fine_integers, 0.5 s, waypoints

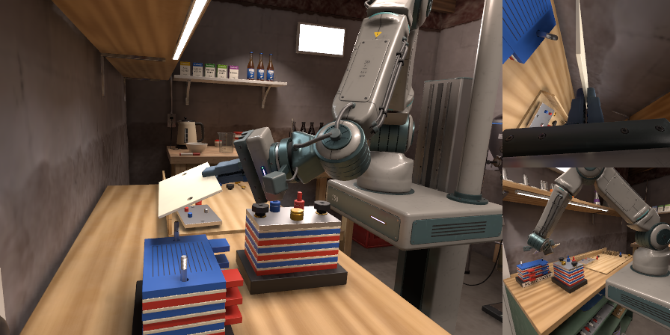R 593 219 1071, 75 -60 -27, 39 8 91, 3. Base. Camera 680 756 1180, -28 -95 -17, -96 27 4
59301,21891,107060,15298,10595,3998,279,0,0,0

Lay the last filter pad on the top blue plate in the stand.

60859,30944,102579,14812,8513,6805,0,21,0,-1
